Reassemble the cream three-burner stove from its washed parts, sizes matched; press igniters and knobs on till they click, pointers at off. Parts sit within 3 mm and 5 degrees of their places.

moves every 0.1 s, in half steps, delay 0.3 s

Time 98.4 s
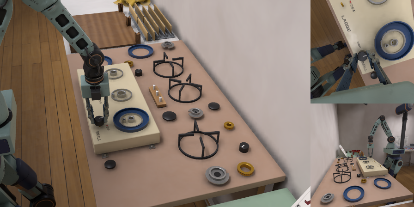C536 R450719522498599511599500517034e410577486

R500510500
R500510500
R500510500
R500512500
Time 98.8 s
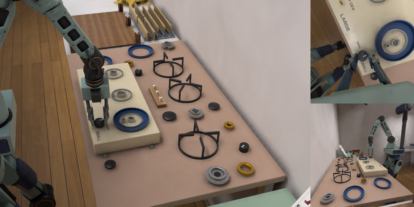C536 R450721522498599511599500517034e412578486

R500516500
hold
hold
R500506500
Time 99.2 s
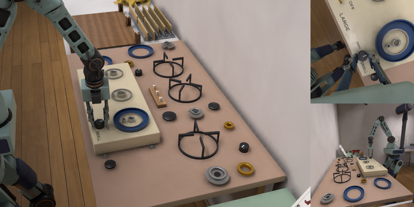C536 R450722522499599511599500517034e413578487

R500498500
R500496500
hold
hold
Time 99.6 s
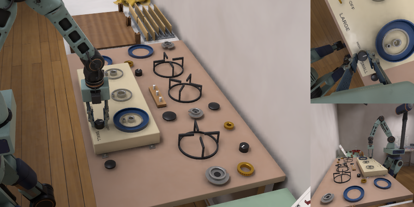C536 R450723522498599511599500517034e413578487

R500498500500500500513
hold
R500500500
hold
hold
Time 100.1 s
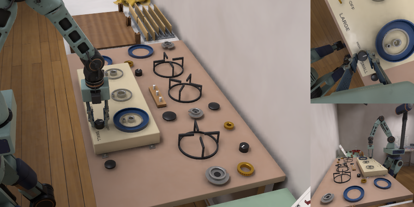C536 R450722522499599511599500517038e412578487

hold
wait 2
R500474500
R500448500
R500438500
